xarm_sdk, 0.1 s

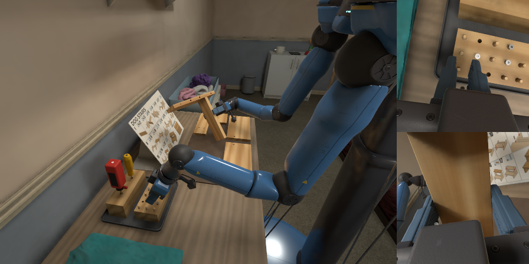R 533 -256 188, 46 89 0, 69 -36 -64, 72. L 570 309 121, 50 9 -86, 19 -98 0, 20. Base. Camera 254 707 681, 29 -80 -52, -94 -34 0
right.set_servo_cartesian([533.3, -256.5, 187.7, -89.8, -50.5, -27.6])
right.set_gripper_position(647)
left.set_servo_cartesian([570.2, 309.2, 121.4, -180.0, -30.5, 10.7])
left.set_gripper_position(177)
base.move(0.0, 0.0, 0.0)

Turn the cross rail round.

right.set_servo_cartesian([532.7, -256.4, 187.0, -89.3, -42.3, -28.2])
right.set_gripper_position(557)
left.set_servo_cartesian([567.8, 309.3, 102.5, -179.9, -30.2, 10.7])
base.move(0.0, -0.1, 0.0)
